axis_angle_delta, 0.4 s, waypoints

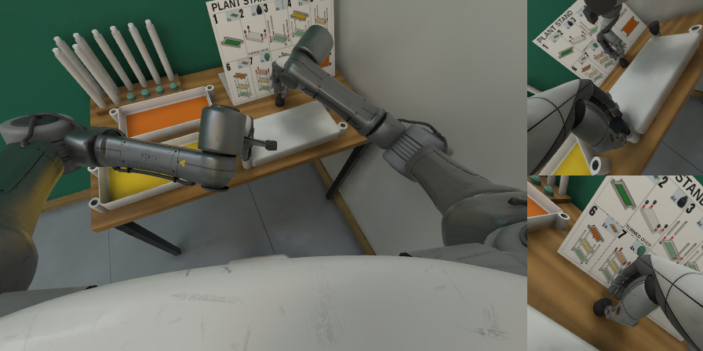R 727 -126 57, 0 0 -100, 94 34 0, 20, tips 16 32 134, 26 68 136, 6 69 136, -11 43 71. L 480 6 82, -1 0 -100, -99 15 1, 27, tips 15 -27 134, 26 -70 135, 7 -71 135, -11 -47 60. Base. Head -6 61. Camera 120 -7 588, 47 -5 -88, -10 -100 0

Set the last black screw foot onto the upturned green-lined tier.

right position: 0.0 0.0 -1.0; gripper: 0.7; thumb: 0.1 0.5 0.1; index: 0.0 -0.9 0.0; middle: 0.1 -0.9 0.0; ring: 0.0 0.0 0.0
left position: -0.1 0.0 -0.8; rotation: 0.00 0.00 -1.00 8.2; gripper: 1.2; thumb: 0.0 -1.6 -0.4; index: -0.1 0.7 -0.2; middle: 0.0 0.7 -0.2; ring: 0.0 0.0 0.0
